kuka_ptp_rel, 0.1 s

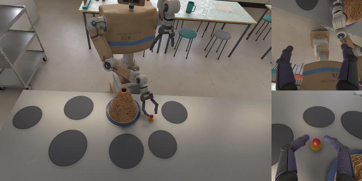R joints 43 -8 -46 59 21 -51 116, 646 -51 73, 83 6 -55, 6 -100 0, 39, tips 0 -28 147, 0 27 147. L joints 155 -16 -146 63 -41 86 -94, 399 72 412, 1 0 -100, 0 -100 0, 126, tips 0 75 146, 0 -74 147. Torso joints 577. Base. Camera 1115 -416 994, -57 28 -77, 35 93 8

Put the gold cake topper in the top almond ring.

R: PTP_REL {A1 -0.18, A2 -0.34, A3 0.07, A4 -1.59, A5 -0.10, A6 1.50, A7 0.29}
R: GRIP(38.8)
